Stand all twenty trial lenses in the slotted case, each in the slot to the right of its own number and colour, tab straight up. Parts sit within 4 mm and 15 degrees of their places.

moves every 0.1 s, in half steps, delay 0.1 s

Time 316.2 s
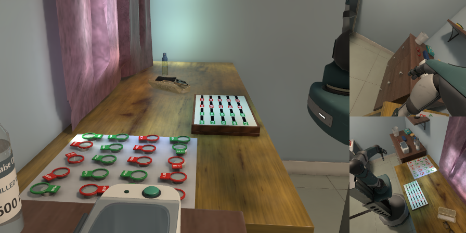C519 R575523372501600500453500412096t515488623i521606624m504606625e624444474

hold
Rm500498500
Ri498500500m500481499
Ri496500500m500456485
Ri495500500m501444462
Ri496500500m502456456
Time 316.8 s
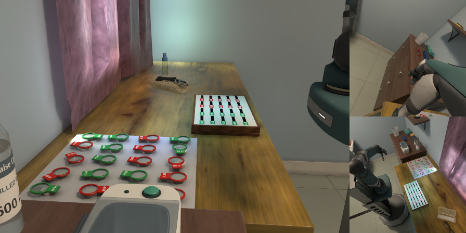C519 R575523372501600500453500412088t515488623i519605624m504575619e624444474

Rm502480467
Rm501495485
Rm501498493
Rt500501501i500498501m500500495
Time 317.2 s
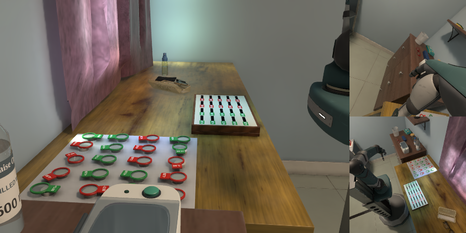C519 R575523372501600500453500412072t515488623i516605624m506544579e624444474

R485504500503506497500t500511501i500483501m500500496
R462512501508514492500t500512501i500484501
R430524499512526488500t500513501i500487500
R400536499517536481500t500509501i500489500
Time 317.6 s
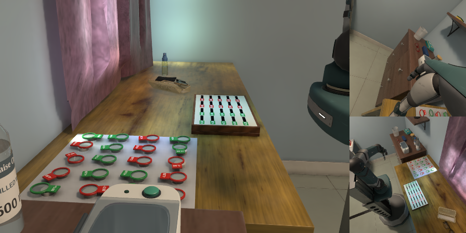C519 R570525372505600503447506416056t515496624i516590625m506544574e623443471

R379542501521542477500i499487500
R371542504522542475500t500503498
R370542506520540476500t500507499i500495500
R370542506520538476500t500510500i500498500
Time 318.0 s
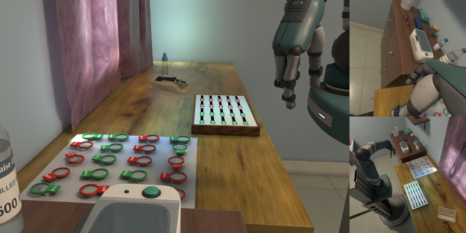C519 R546533372526596514427529438041t515505625i515577625m506544574e609443450

R370544508520538476500t500511500
R372544507518536475500t500503500i500494499
R374544507518534475500t501516498i502481496m500500497
R375544506518534475500t500503500i500496500m500499500
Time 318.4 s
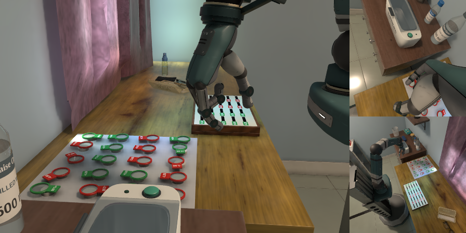C519 R519542373548586517421551465030t515514625i515574625m506544574e584453432

R395538506515528481500t501517497i502489498m500500498
R426528504511520485500t499496500i499512502m500500502
R458516501506510492500
hold
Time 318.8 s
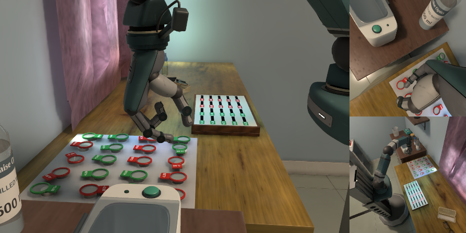C519 R499549374563576515425565486017t516524623i516569625m506543573e562473423

R497500501t500496501
hold
R500500500500502500500
B500500498
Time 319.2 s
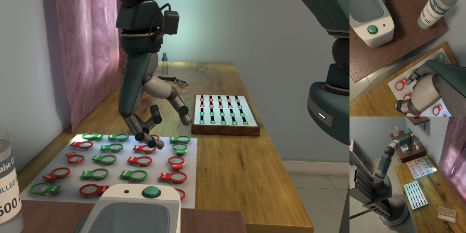C519 R498550374564576515425565486028t515518624i515576625m506544574e559476422

B500500492
B500500484
B500500476
R499500502 B500500469
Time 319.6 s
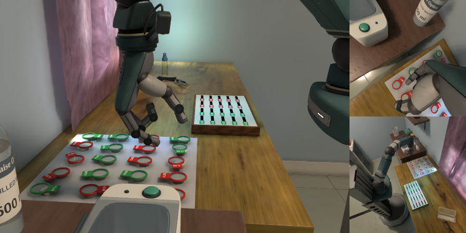C519 R496550378564576513425565489028t515518625i515576625m506544574e559476423

B500500462
B500500455
R499498502 B500500448
B500500443
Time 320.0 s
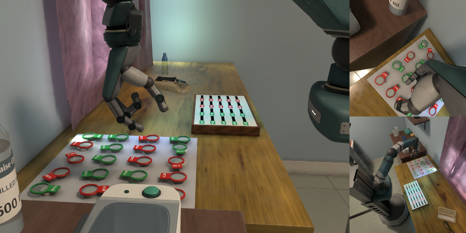C519 R487550396565576505424565499028t515518625i515576625m506544574e555476432

R501500503 B500500437
R501500503 B500500433
R499500502 B500500429
B500500426
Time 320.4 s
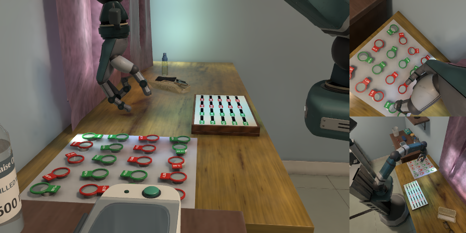C519 R478549426565576492426565514028t515518625i515576625m506544574e552476447

B500500423
B500500420
B500500418
B500500417
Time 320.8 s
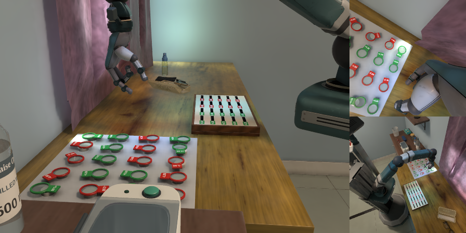C519 R475550463561576476431565531028t515518625i515576625m506544574e552476466

B500500419
B500500419
B500500420
B500500422
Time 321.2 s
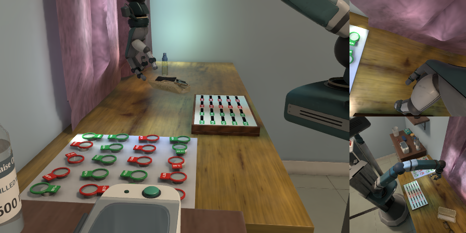C519 R481550502553576462441565547028t515518625i515576625m506544574e556476486

B500500426
B500500430
B500500434
B500500439
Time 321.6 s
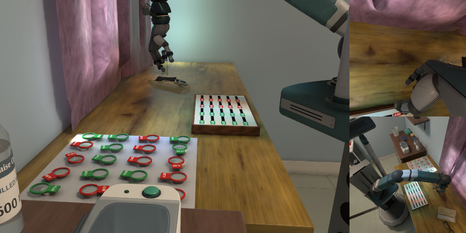C519 R495550535543576451453565559028t515518625i515576625m506544574e565476502

B500500444
B500500450
B500500457
B500500464
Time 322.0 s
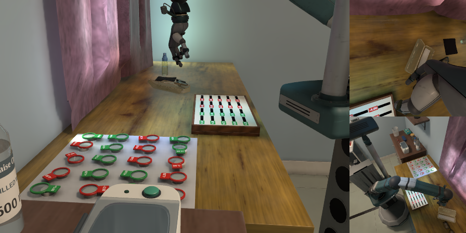C519 R510550556535576444464565566028t515518625i515576625m506544574e574476513

R499500497 B500500471
B500500479
B500500487
R499498497 B500500494
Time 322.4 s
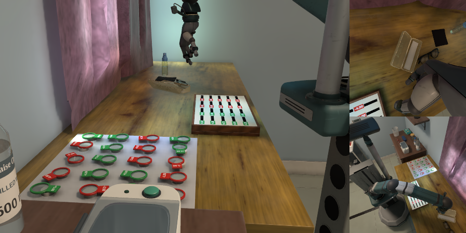C519 R518550566530576442469565569028t515518625i515576625m506544574e579476518

B494500499
B483500500
B469500500
B456500500
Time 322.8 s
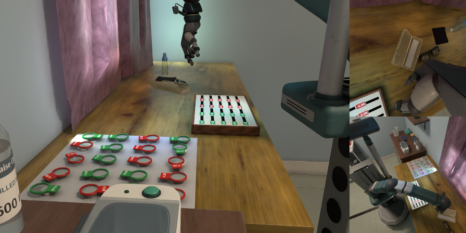C519 R519550562530576442470565569028t515518625i515576625m506544574e580476515

B447500501
B442500501
R500500500 B441500500
B444500500
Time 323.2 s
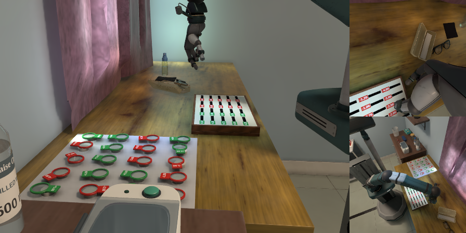C519 R522549538530576442469565569028t515518625i515576625m506544574e583476493

B450500500
B459500500
B471500500
B486500500
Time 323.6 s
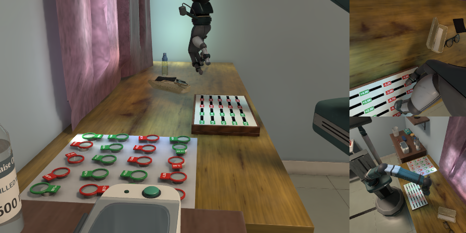C519 R524549517530576442469565569028t515518625i515576625m506544574e585476471

B497500503
B501500511
B500500523
B500500534
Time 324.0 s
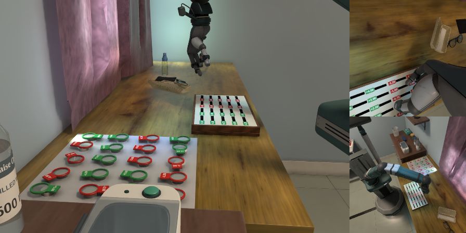C519 R522550513531576442468565569028t515518625i515576625m506544574e585476467

R499500497 B500500543
R498500499500498500500 B500500551
B500500560
R499498497 B500500566
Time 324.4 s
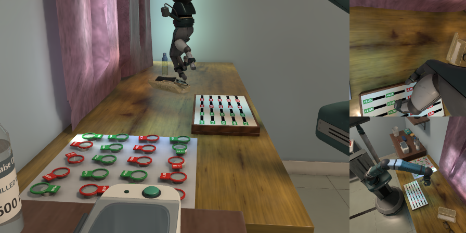C519 R508550496539576448458565563028t515518625i515576625m506544574e578476460

B500500571
R501500498 B500500575
B500500577
B500500578
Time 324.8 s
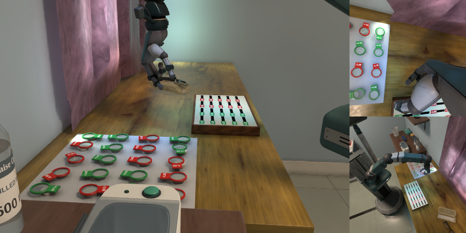C519 R492550464550576458445565552028t515518625i515576625m506544574e568476446

R500500500 B500500576
B500500573
B500500570
B500500564
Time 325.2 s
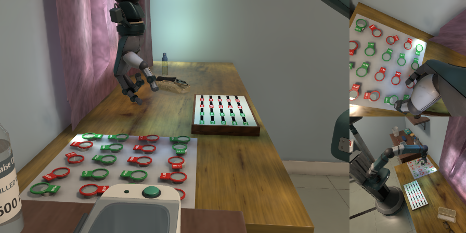C519 R482550429558576470435565538028t515518625i515576625m506544574e560476428

B500500557
B500500549
R501500503 B500500540
B500500529
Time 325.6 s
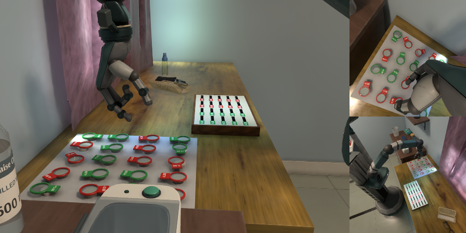C519 R481550403562576480429565527028t515518625i515576625m506544574e558476414

B500500518
R498498504 B500500508
hold
R501500503
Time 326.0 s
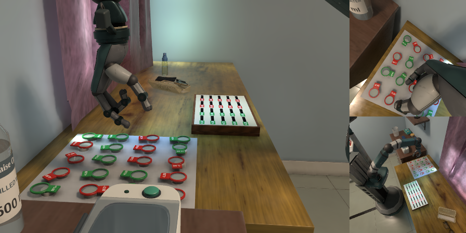C519 R481549396563576483428565523028t515518625i515576625m506544574e557476409

hold
hold
hold
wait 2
Re498492499
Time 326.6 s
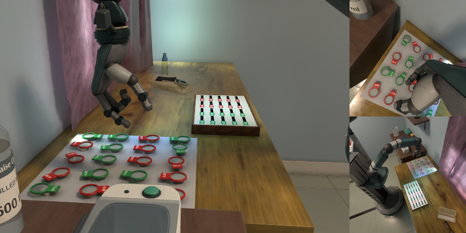C519 R481549396563576483428565523028t515518625i515576625m506544574e557476409

R500502500e496484500
Re496482500
Re496482500
Re496480500
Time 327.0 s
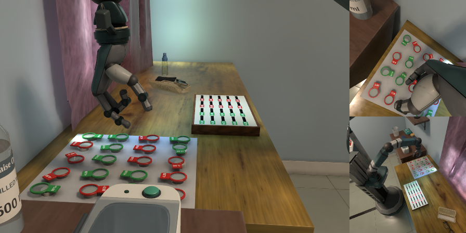C519 R481550396563576483428565523028t515518625i515576625m506544574e557473409

Re496478500
Re494476499
Re494474499
Re492472499
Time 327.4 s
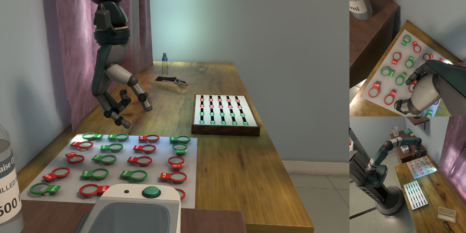C519 R481550396563576483428565523028t515518625i515576625m506544574e556469409

Re492472499
Re492472499
Re492474499
Re492474499
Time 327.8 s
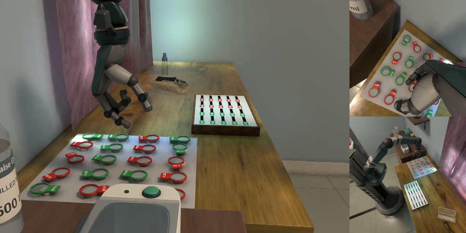C519 R481550396563576483428565523028t515518625i515576625m506544574e554463409

Re491474500
Re491474500
Re489476500
Re489476500
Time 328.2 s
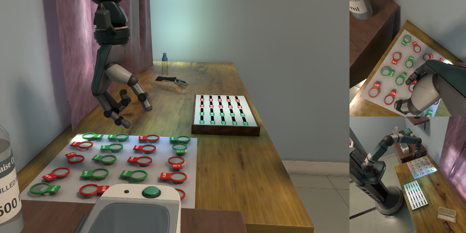C519 R481550396563576483428565523028t515518625i515576625m506544574e552457409

Re489476500
Re489478500
Re491478500
Re491480500
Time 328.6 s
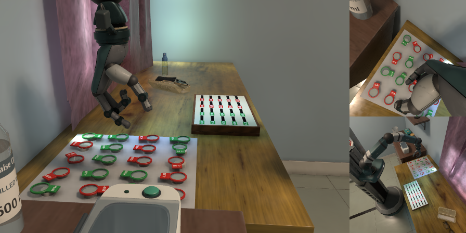C519 R481550396563576483428565523028t515518625i515576625m506544574e549452409

Re492482499
R500498500e494486499
Re496488500
Re496490500
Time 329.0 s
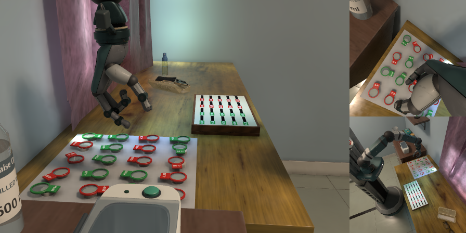C519 R481550396563576483428565523028t515518625i515576625m506544574e547448409

hold
Re498494499
hold
hold
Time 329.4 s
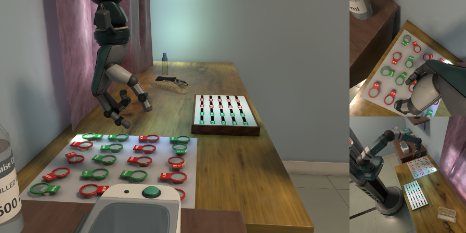C519 R481550396563576483428565523028t515518625i515576625m506544574e547447408

hold
hold
R482508501500504511500t500506500i500495500
R460522502498510523500
R437540505495518540500i500495500
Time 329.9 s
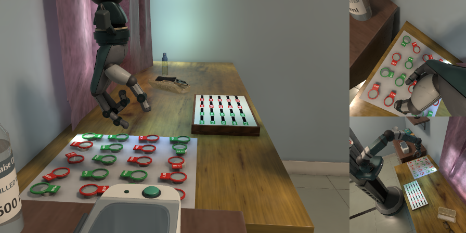C519 R479551396560578482426563524027t515518625i515576625m506544574e547447409

R416552506492524551500t500505499i500496499
R408558505490526557500t501514497i501487497m500500497
R404560503488524560500t500505499i500495499m500500499
R406562504487522560500t501511498i501489498m500500497
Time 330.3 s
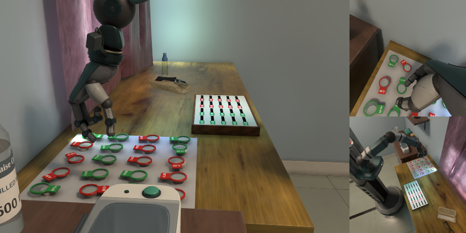C519 R461562397527592471414537535015t515527624i516568624m506543574e545451410

R410560506485522557500t499492502i499506502m500500502
R427550507486518546500
R449534506490512533500
R474516504494506519500t500496500
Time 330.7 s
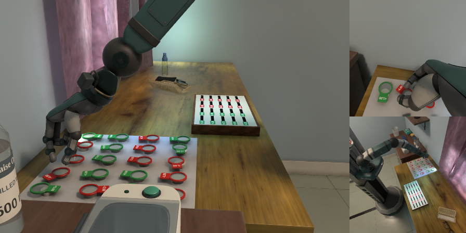C519 R441574397486591461411506546013t515528624i515567625m506543574e541467411

R493504501499502508500
R499500502
hold
R500502500
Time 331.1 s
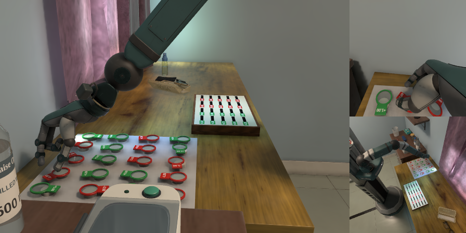C519 R437576397478589459412500548018t515524624i515569626m506543574e540471411

R500516500
R499530502
R497530501
R500524500503498499500
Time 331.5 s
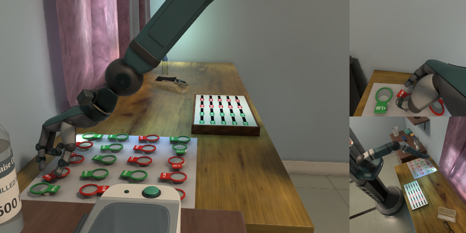C519 R437579398478589459412500548018t515524624i515569626m506543574e540475411

R505512498519480491500
R508500497538458484500
R508496497553438484500
R510496498560426489500
